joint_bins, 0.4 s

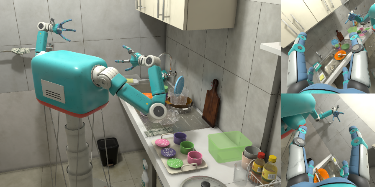R joints 13 53 25 140 130 -64 66, 267 -206 455, 11 99 -9, 99 -11 1, 126, tips 0 -73 123, 72 0 123, 0 72 123, -72 0 123. L joints 32 57 39 103 -54 90 -100, 364 382 548, 34 -94 -7, -92 -35 20, 126, tips 0 73 123, 73 0 123, 0 -73 123, -73 0 123. Torso joints 497. Base. Camera -1016 -1228 921, 75 53 -39, 58 -82 0

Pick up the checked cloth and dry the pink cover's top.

130 128 126 126 129 127 127 255 128 128 128 128 128 128 128 128 128 128 128 128 128 128 128 128 128 128 128 255 128 128 128 128 128 128 128 128 128 128 128 128 128 140 132 102
